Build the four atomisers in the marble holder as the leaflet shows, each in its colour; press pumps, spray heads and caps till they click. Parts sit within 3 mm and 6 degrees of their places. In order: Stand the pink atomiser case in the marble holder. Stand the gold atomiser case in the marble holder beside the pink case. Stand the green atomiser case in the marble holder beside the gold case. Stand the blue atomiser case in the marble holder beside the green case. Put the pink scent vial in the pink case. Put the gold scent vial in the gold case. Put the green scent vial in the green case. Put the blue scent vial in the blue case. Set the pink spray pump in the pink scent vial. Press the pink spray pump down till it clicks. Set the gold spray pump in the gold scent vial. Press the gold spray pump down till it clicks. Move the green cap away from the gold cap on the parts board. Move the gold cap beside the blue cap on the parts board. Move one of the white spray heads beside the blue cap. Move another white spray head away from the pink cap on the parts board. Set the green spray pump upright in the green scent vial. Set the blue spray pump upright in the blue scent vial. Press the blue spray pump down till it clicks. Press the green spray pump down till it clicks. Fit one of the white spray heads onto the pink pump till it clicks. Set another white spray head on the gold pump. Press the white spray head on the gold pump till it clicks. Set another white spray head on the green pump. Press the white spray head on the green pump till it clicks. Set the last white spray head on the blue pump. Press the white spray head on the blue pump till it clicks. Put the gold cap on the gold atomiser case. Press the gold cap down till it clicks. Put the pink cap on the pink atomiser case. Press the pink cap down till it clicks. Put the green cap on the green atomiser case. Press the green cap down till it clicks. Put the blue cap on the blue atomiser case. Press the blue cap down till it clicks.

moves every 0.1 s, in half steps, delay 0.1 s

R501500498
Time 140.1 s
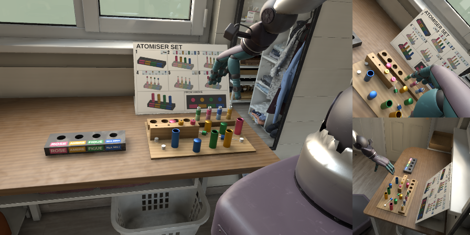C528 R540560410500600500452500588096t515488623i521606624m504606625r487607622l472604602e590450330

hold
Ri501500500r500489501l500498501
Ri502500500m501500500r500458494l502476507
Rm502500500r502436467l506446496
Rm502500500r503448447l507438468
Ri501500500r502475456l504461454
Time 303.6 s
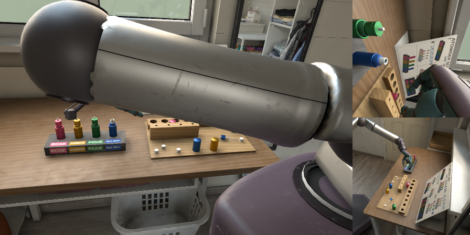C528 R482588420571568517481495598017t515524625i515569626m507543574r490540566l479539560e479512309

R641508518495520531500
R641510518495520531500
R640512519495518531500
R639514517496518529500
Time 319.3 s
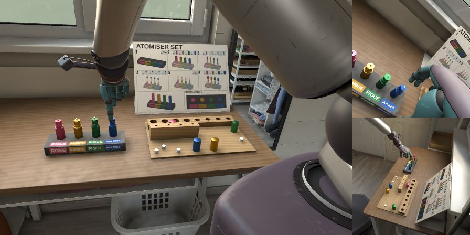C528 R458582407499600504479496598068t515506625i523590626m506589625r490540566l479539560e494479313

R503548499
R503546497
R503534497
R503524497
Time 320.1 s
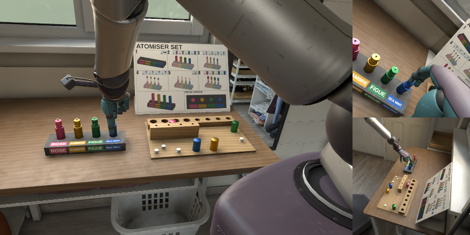C528 R458593407498600506479494598070t515504624i523590625m506589624r490540567l479539560e490485315

hold
hold
R505532493i501498500m501499503
Ri501497500
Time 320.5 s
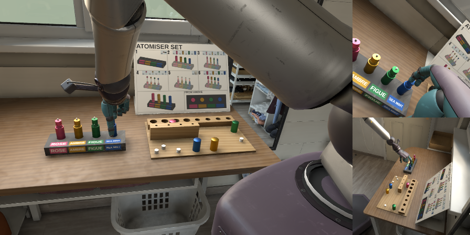C528 R458594406497600509480491597071t515504624i523591625m506590623r490540567l479539560e489487313

hold
R505528493
R505512493m500499504
R501492494i500497501
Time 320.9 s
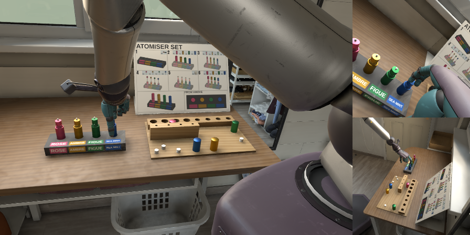C528 R458594406497600509480490597071t515504624i524590625m507590624r490540567l479539560e489487313

R485470494
R466454492i499500500m500500503
R443462491i500501500m500499500
R433486488m500500498
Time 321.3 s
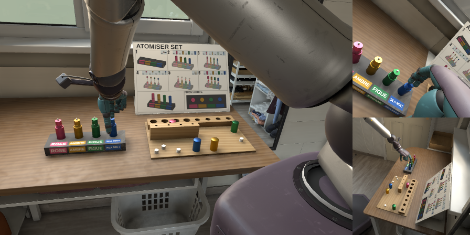C528 R454589405499600505480495598069t515504624i524588626m506589628r490540567l479539560e490484311

R446512489i500501500
R469526495
R490524498
R499520497
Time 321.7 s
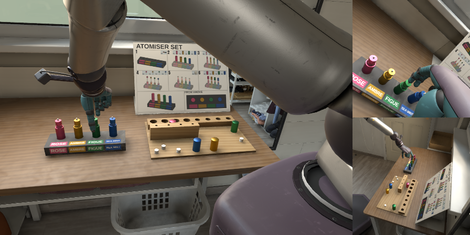C528 R445591404500600504480496598070t515504624i524589626m506589626r490540567l479539560e487490310

R502520496
R504524495
R505532493
R505536493
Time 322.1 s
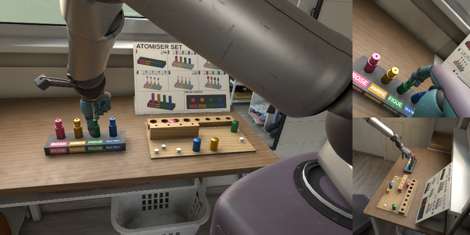C528 R445593404498600505480494598070t515504624i524589626m506589624r490540567l479539560e486492310

R506536492
Rm500500502
hold
hold
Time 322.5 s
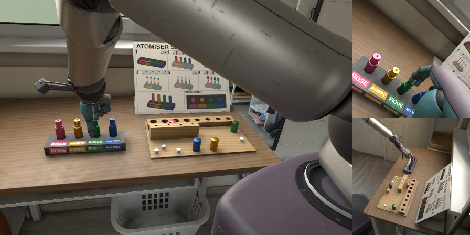C528 R445594404497600509480491597072t515504624i523591625m506591624r490540567l479539560e485494308

R513512495t500507500i501492500m500492502
R526492496489498495500t500511500i500487500m500487502
R561480496491494496500t500511500i500487500
R599476497493490497500t500510500i500487500m500488500
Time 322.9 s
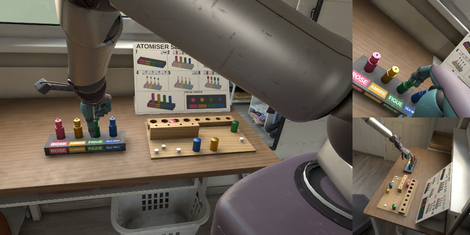C528 R447593403499600507479493597056t515512625i524584625m506583625r490540567l479539560e487489309

R627482499496486500500t500509500i500488500m500488500
R637496496499484502500t500509500i500489500m500489500
R639512497500482500500t500509500i500495500m500495500
R635524495500482500500t500504500i500496500m500496500
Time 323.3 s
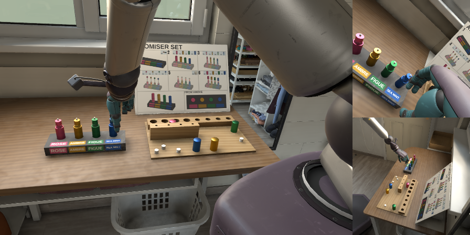C528 R469591403498600505471494595031t515522625i524569625m506568626r490540567l479539560e501473322

R626540496500484500500t500504500m500498500
R611550496502486501500t500503499i500497500m500496499r500500499l500500499
R576554496t500501500i499500500m500499500l501500500
R541550496500494500500i500501500
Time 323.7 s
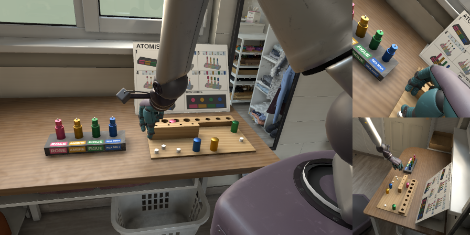C528 R490598403498600506461493592023t515528624i524566625m506565625r490540566l478539559e511470340

R516534498i500501500m500501500
Rm500501500
Rt500501500
hold
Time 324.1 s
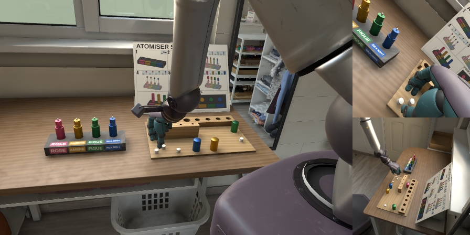C528 R493604402498600506460494591024t515527625i523567625m506566625r490540566l479539559e510472343

hold
R503518499499500502500
R503538499
R503548499
R503542499
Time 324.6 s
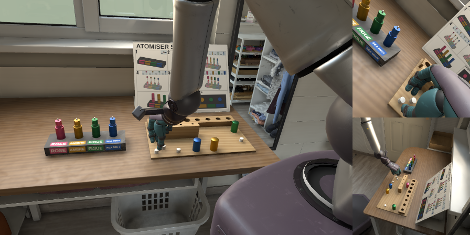C528 R493608402497600505460494591024t515528625i523567625m506566625r490540566l479539559e508477347

R503524499
R503510499
hold
hold
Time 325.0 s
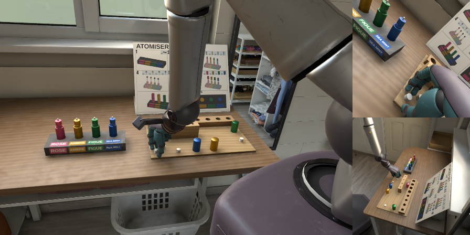C528 R493613402497600506460494591024t515528625i523567625m506566625r490540566l479539559e506480348

Rt500506500i500495500m500495500
hold
Ri500495500m500495500
Rt500505500i500495500m500495500
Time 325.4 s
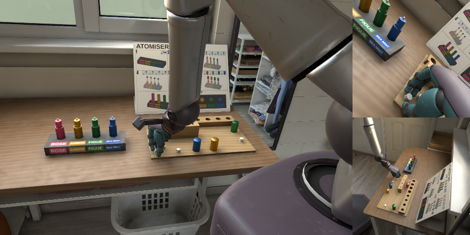C528 R493613402497600506460494591014t515533625i524562625m506562625r490540566l479539559e506480348

Rt500505500i500495500m500495500
Rt500505500i500495500m500495500
Rt500500499i500495500m500499500
Rt500504498i500498499m500498499
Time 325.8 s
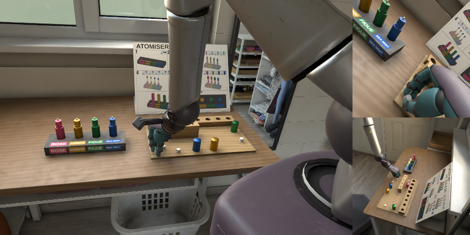C528 R493613402497600506460494591008t515535625i524558626m506558626r490540566l479539559e506479348

Rt501509497i499497499m500497498r500500498l500500499
Rt501510497m500496498r500500497l500500497
R503496499t501508498i499498499m500497499
R498478499t500506499r500500497l500500497
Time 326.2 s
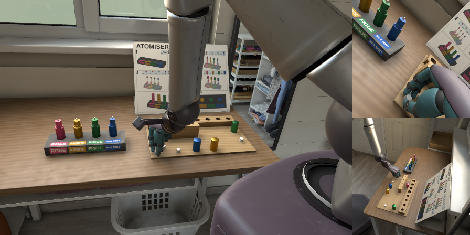C528 R493613402497600506460494591006t516537624i524558626m507558625r490540563l479539557e506479348

R488458502r500500497l500500498
R459442504502496501500t500506498l500501498
R430436505500494500500
R405436507500492500500t500507498i500496499r500501498l500501498
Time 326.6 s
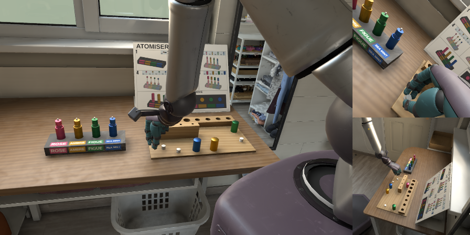C528 R487604403497600506458493591006t516537624i524558625m507558626r490540561l479540555e508473342

R392440508500490500500m499496498
R387446510500490500500l500501498
R384450511500490500500r499501499
R382454510500488500500t500507498i499497499m500496498r499501499
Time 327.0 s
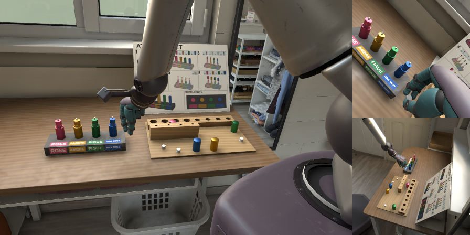C528 R467594405497600505453494588005t516537625i524557625m506558625r490541559l478541553e506472334

R380458509500488500500r500501499
R380462509500488500500t500508498r500501499
R380464509499490502500r500501499
R379470508501490503500r500501499l500501499
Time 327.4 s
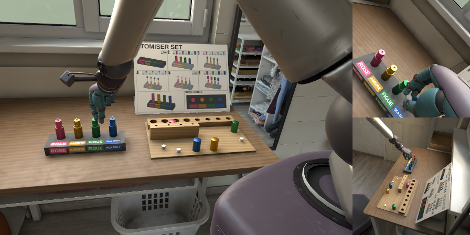C528 R444587406497600505446494584005t516537625i524557625m506557625r490542558l478541552e501476331

R378474510501490503500t500508497r500501499
R380486509502490501500
R391496509500492500500i499496498r500500499
R423514506
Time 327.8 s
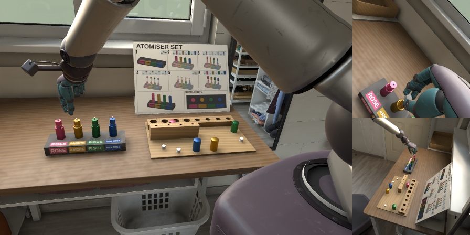C528 R422584408497600505441494581005t516537624i524557625m506558625r490543557l478542551e494485332

R457524503
R487522501501498503500
hold
hold
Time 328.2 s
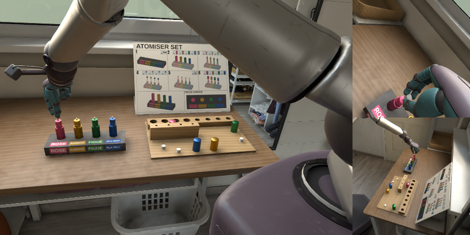C528 R416588409496600505440494580005t516537624i524557625m506557625r490543556l478542551e491491333

R503498499
hold
Rt499510497i499495499m500495498
R502502501501500498500t500518493i498492497m500491496
R502506501t501522491i498489496m500489495
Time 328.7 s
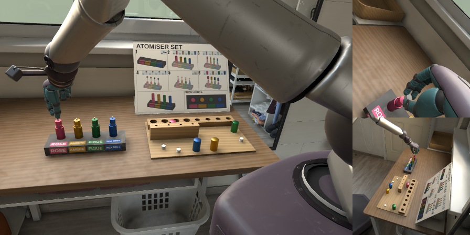C528 R416588409496600505440494580004t515538624i524557625m506557625r490543556l478542551e491491333

R502508501
R503508499
R503508499i497490496
hold
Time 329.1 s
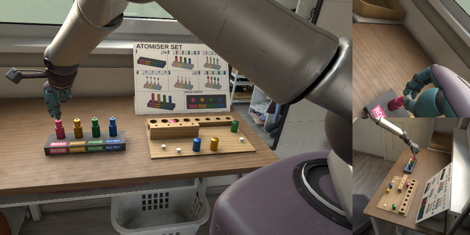C528 R416590409497600505440494580003t515538624i524556625m507557625r490543556l478542551e490492333

R503504499
hold
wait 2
R503508497506500502500
R507514494510500507500
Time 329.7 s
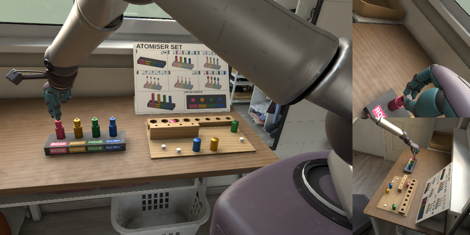C528 R416590409496600506440493580004t515538624i524556625m507557625r490543556l478542551e490493333

R508520492515500511500
R510522491513500510500
R509522495506500502500
R505522498495500496500
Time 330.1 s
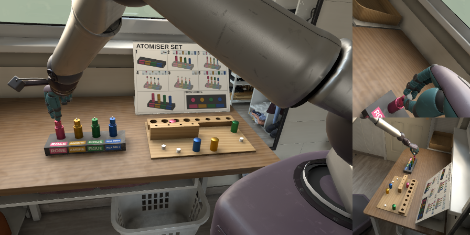C528 R416591409490599514441483579003t515538624i524557625m507557625r490543556l478542551e488493328

R501522503484500487500
R503520503479500484500
hold
R508520497495500496500
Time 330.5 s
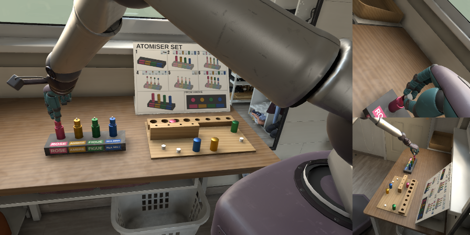C528 R416592409496600506440493580003t515538624i524556625m507557625r490543556l478542551e489494334

hold
Rt502522491
hold
hold
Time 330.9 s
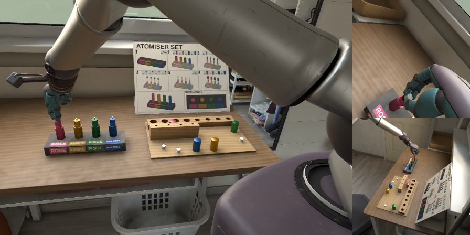C528 R416592409496600507440492580003t515538624i524556625m507557625r490543556l478542551e489494333

R505522498492502494500
R504522500485502489500e505516533
R504524502482500486500
R504524500486500487500
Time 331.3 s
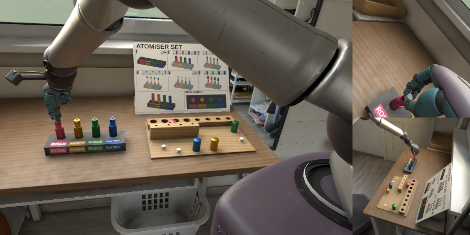C528 R416592409500600501440499580003t515538624i524556625m507557625r490543556l478542551e490495337

R509526495501500498500
R511528490513500510500
R514528489520500515500
R513526490517500512500
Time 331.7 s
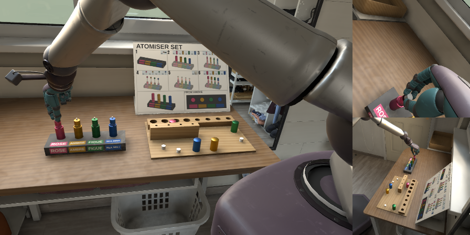C528 R416593409496600506440493580003t515538624i524556625m507557625r490543556l478542551e489494334

R509520495506500502500
R505520498493500495500
R504520500491500492500
hold
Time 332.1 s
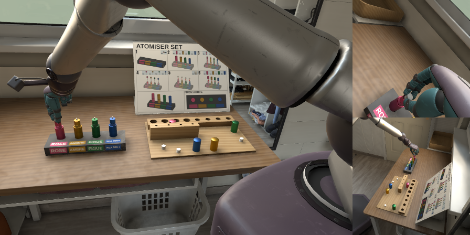C528 R416592409495600507440491580003t515538624i524557625m507557625r490543556l478542551e489494333

R508520497
hold
hold
R508514497t501511496i499495498m499495498
R506508496t500499500i500499500m500499500
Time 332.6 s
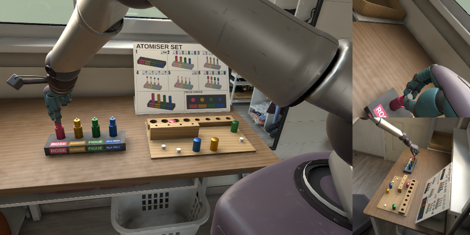C528 R416592409496600507440492580004t515538624i524557625m506557625r490543556l478542551e489494334

R506506496t500498500i500502500m500502500
R505500498t500496500i500504500m501504500
R505488498t500492500i500509500m500509501r500499502l500499501
R507470499t500491500i500510500m500511501r500498504l501498505
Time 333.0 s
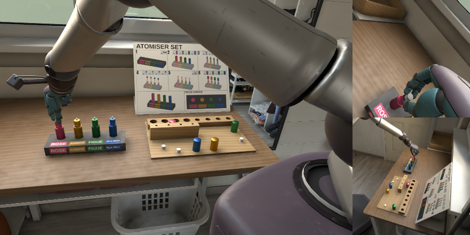C528 R417592409497600506440494580013t515533624i524561625m507561624r490542557l478542551e490493333

R519442497500502500500t500494500i500507500r500499503l500499503
R538424497i500502500m500502500r500499506l501498505
R571436496499504502500i500499500m500499500r500499505l501499504
R604466497499506502500l501499504
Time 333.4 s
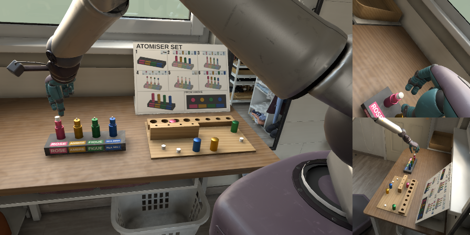C528 R423582408497600506441493581025t515527624i524567625m507568625r490540563l479539557e495483332

R624494495500508500500m500499500r500500502
R630506493500508500500r500500502
R630512493498508499500l500500501
R629516495498510499500
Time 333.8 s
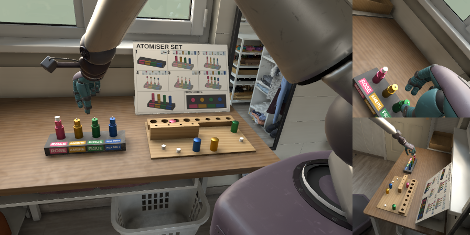C528 R445582407497600506445493583024t515527624i524566625m506567625r490540566l479539559e504472331

R629518495498510499500
R630522493500510500500
R629524495500508500500
R629528495500510500500
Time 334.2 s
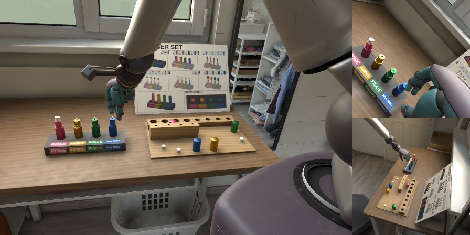C528 R468586407497600506450493587024t515527624i524566625m506567625r490540566l479539560e512466334

R627530494500510500500
R625532493500510500500
R623536493500508500500
R622540494498508499500
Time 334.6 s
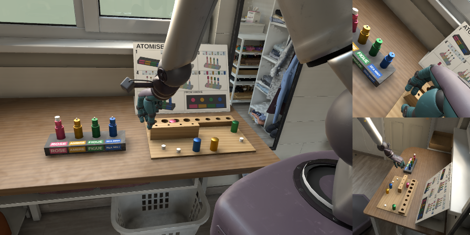C528 R491592406497600506456493589024t515527624i524566625m506567625r490540566l479539560e519464341

R615546496498508499500
R603550495
R574550495500504500500e501532553
R543544497
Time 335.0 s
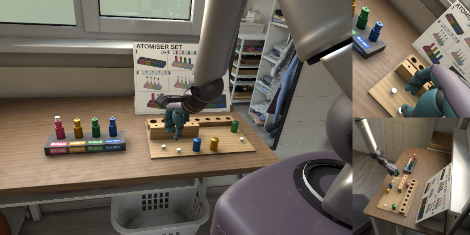C528 R509600405498600506459494591024t515527624i524566625m506567625r490540566l479539560e524467351

R518528499
hold
hold
hold
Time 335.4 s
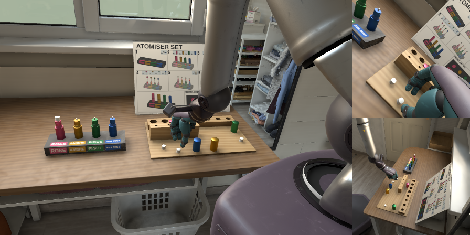C528 R511604405498600506460494591024t515527624i524566625m506567625r490540566l479539560e522470354

R502512501
R502524501500502500500
R502536501
R501538498
R501532498
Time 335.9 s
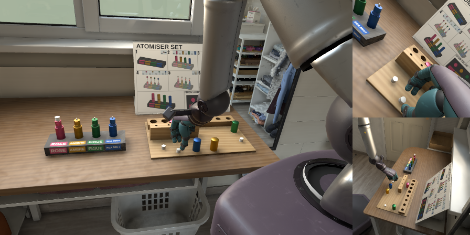C528 R511609405498600506460494592024t515527624i524566625m506567625r490540566l479539560e519475357

R501524498
R503512499
hold
hold
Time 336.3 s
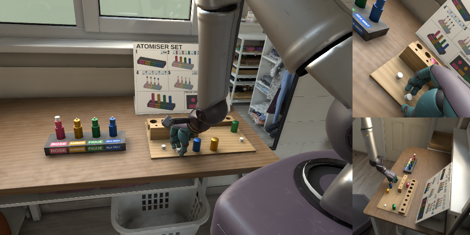C528 R511613405498600506460494592024t515527624i524566625m506567625r490540566l479539560e518478359

Rt500504500i500497500m500496500
hold
Ri500497500m500496500
Rt500503500i500497500m500496500
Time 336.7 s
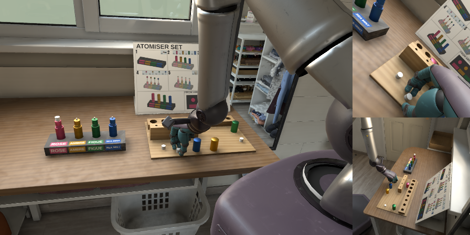C528 R511613405498600506460494592017t515531624i524564625m506563625r490540566l479539560e518478359

Rt500503500i500497500m500496500
Rt500503500i500496500m500496500
Rt500503500i500496500m500496500
Rt500503500i500496500m500496500
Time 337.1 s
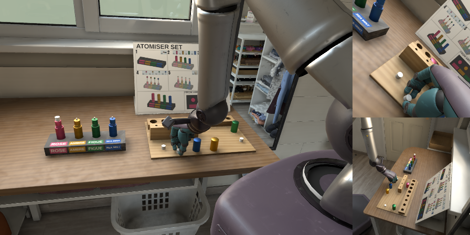C528 R511613405498600506460494592010t515534624i524559625m506558625r490540566l479539560e518478359

Rt500503500i500496500m500495500
Rt499499500i500496500m500501500
Ri499496500m500501500
Rt500505499i499500500m500498499r500500499
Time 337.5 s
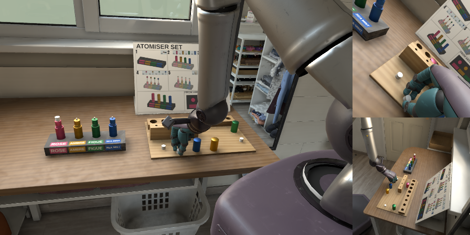C528 R511613405498600506460494592009t515533624i524556625m507557625r490540566l479539560e518478359

Rt501510497i499499499m499495498r500500497l500500497
Rt501507498i500501499m500496499l501500497
R500496500i500498499r500500497
R496478500i499497499r500500497l501500498
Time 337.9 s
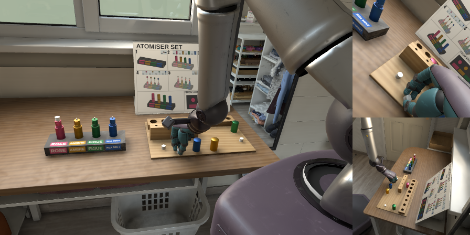C528 R511613405498600506460494592006t516536624i524558625m507557626r490540563l479539557e518478359

R487458501499498502500r500500497l500500498
R457440503500496500500m499496498l500500498
R423434506500494500500
R396436507500492500500r500501498l500501499
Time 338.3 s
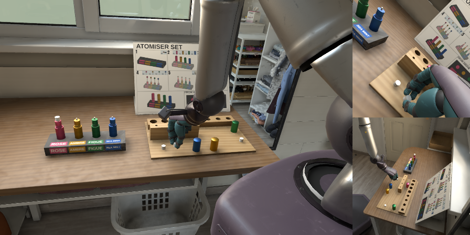C528 R504604406498600506459494591006t516535624i523557625m506556625r490540560l479539555e519470352

R386442507500490500500
R380446509500488500500
R376450509500488500500
R376456509500490500500
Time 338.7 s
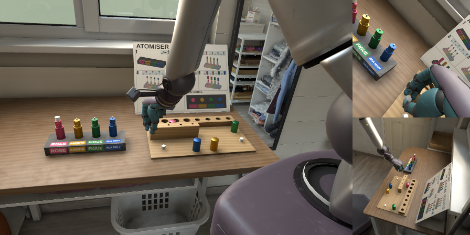C528 R482594407497600505452494588006t516535624i523557625m506556625r491541559l479540554e515467342

R376458509502490501500
R374462509502490501500
R374466509500488500500
R373470510500490500500
